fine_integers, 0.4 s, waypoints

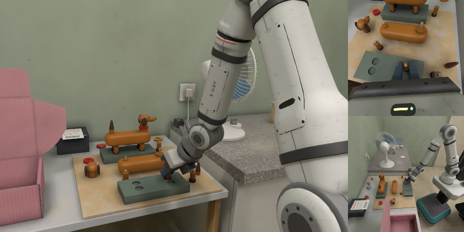R 533 -148 57, 66 -6 -75, -9 -100 0, 17. Camera -6 389 445, 67 -69 -26, -70 -71 5
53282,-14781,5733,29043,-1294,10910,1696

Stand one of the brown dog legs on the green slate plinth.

53143,-15099,7354,29044,-1300,10902,2722
